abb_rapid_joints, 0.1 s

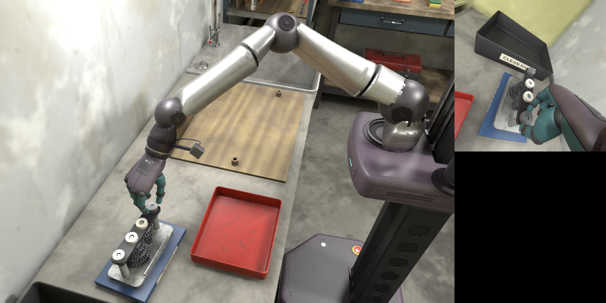R joints 11 70 61 69 -42 37 -28, 642 294 991, 0 0 -100, 42 91 0, 16, tips 17 24 124, 15 66 126, 6 45 69, -10 42 62, -21 40 56. Torso joints 772. Base. Camera 357 810 1697, 13 -72 -68, -98 -20 1
MoveAbsJ [11.2,69.8,60.5,69.4,-42.1,37.1,-27.9], vmax, fine, tool0;
g_MoveTo 16.2;
Set_thumb [16.6,24.3,124.4];
Set_index [15.1,66.2,125.6];
Set_middle [6.3,44.7,69.4];
Set_ring [-9.7,42.3,61.8];
Set_little [-21.1,40.5,56.4];
Set_torso [772.3];
Set_base [0.0,0.0,0.0];

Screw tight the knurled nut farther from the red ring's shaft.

MoveAbsJ [11.1,69.8,60.5,69.4,-42.1,37.1,-27.8], vmax, fine, tool0;
g_MoveTo 20.4;
Set_thumb [11.0,21.7,124.4];
Set_index [19.6,68.1,125.6];
Set_middle [6.2,44.7,68.6];
Set_ring [-9.8,42.3,61.9];
Set_little [-21.1,40.6,56.0];
